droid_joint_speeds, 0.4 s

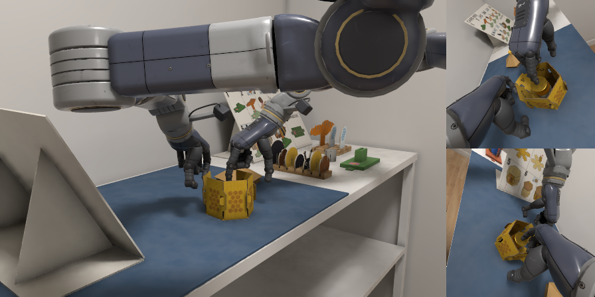R joints 26 90 -105 85 103 -38 -18, 506 15 81, 1 2 -100, 35 94 2, 53, tips 15 0 124, 15 93 126, 6 44 74, -10 40 66, -21 39 59. L joints 43 84 -99 83 99 -44 -17, 549 118 74, -5 -4 -100, -62 78 0, 35, tips 15 -13 110, 15 -81 111, 7 -44 74, -10 -41 66, -21 -39 59. Torso joints 577. Base. Camera -196 596 340, 79 -58 -21, -59 -81 0

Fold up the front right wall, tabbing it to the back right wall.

[0.00, 0.00, 0.00, 0.00, 0.00, 0.00, 0.00, 0.46, 0.000, 0.000, 0.000, 0.000, 0.000, 0.000, 0.000, 0.000, 0.000, 0.000, 0.000, 0.000, 0.000, 0.000, 0.000, 0.02, 0.02, -0.02, 0.11, -0.06, 0.03, 0.12, 0.64, 0.000, 0.000, 0.000, 0.000, 0.000, 0.000, 0.000, 0.000, 0.000, 0.000, 0.000, 0.000, 0.000, 0.000, 0.000, 0.000, 0.000, 0.000, 0.000]
